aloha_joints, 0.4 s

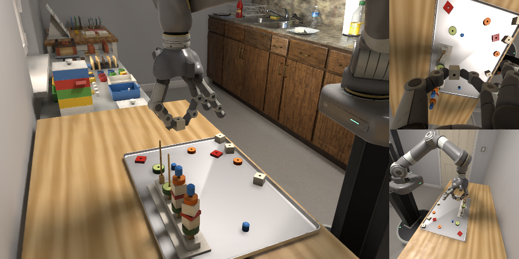R joints -51 53 -77 95 26 91 99, 623 21 210, 0 0 -100, -95 -33 0, 22, tips 0 -23 175, 30 108 169, 0 22 178, -30 109 169. Torso joints 746. Base. Camera 754 710 519, -22 -87 -44, -97 24 1
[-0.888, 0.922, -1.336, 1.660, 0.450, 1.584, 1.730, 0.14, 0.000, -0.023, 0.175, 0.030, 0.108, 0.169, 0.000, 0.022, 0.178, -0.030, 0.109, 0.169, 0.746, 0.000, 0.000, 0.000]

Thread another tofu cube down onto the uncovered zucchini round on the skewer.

[-0.929, 1.019, -1.346, 1.514, 0.488, 1.689, 1.992, 0.05, 0.000, -0.021, 0.175, 0.030, 0.109, 0.169, 0.000, 0.017, 0.176, -0.030, 0.107, 0.170, 0.746, 0.000, 0.000, 0.000]
